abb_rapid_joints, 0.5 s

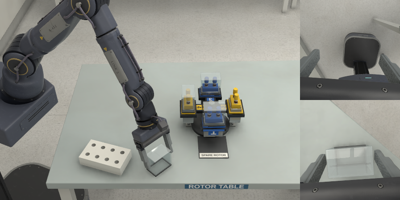R joints 71 31 -22 99 9 13 18, 53 -687 52, -12 -30 -95, -93 36 0, 88. L joints -20 15 -4 90 -18 82 19, 434 186 362, 0 0 -100, 0 -100 0, 110. Torso joints 564. Base. Camera -719 -1106 1015, 67 38 -64, 45 -89 -5
T_ROB_R: MoveAbsJ [71.3,31.5,-21.7,99.5,8.6,13.5,18.1], vmax, fine, tool0;
T_ROB_R: g_MoveTo 88.1;
T_ROB_L: MoveAbsJ [-19.5,14.7,-4.4,89.6,-18.4,81.6,18.9], vmax, fine, tool0;
T_ROB_L: g_MoveTo 110.0;
Set_torso [563.6];
Set_base [0.0,0.0,0.0];

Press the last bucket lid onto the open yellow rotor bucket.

T_ROB_R: MoveAbsJ [72.0,31.3,-21.0,99.2,8.8,14.0,17.7], vmax, fine, tool0;
T_ROB_R: g_MoveTo 60.1;
Set_base [0.1,-0.1,0.0];
